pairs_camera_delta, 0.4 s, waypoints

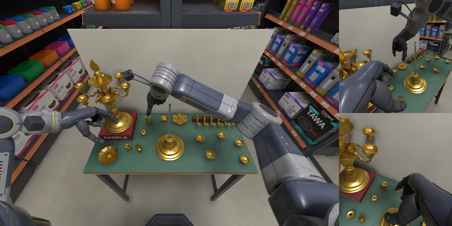R -82 -23 578, -30 70 64, 7 -65 75, 40, tips 15 9 124, 15 84 125, 6 43 74, -10 40 66, -21 39 60. L -211 60 464, 53 62 58, -40 78 -48, 42, tips 15 -8 125, 15 -86 126, 6 -43 74, -10 -40 66, -22 -39 59. Base. Head 0 47. Camera 672, 0 -68 -73

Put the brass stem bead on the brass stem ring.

R: position x=-58 y=+60 z=+125 rotation rx=+4.6 ry=+3.6 rz=+10.9 grip=-1 thumb thumb_x=+0 thumb_y=+0 thumb_z=+0 index index_x=+0 index_y=+0 index_z=+0 middle middle_x=+0 middle_y=+0 middle_z=+0 ring ring_x=+0 ring_y=+0 ring_z=+0 little little_x=+1 little_y=+0 little_z=-1 | L: position x=+0 y=+0 z=+0 thumb thumb_x=+0 thumb_y=+0 thumb_z=+0 index index_x=+0 index_y=-1 index_z=+0 middle middle_x=+0 middle_y=+0 middle_z=+0 ring ring_x=+0 ring_y=+0 ring_z=+0 little little_x=+0 little_y=+0 little_z=+0
